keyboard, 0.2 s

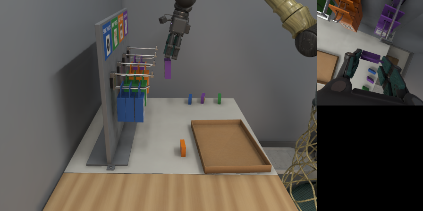R 49 269 1222, -25 97 -2, -5 1 100, 55. Camera 522, 0 38 92, 100 1 0

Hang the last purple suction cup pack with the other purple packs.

> a12 r1 w8 e4 x2
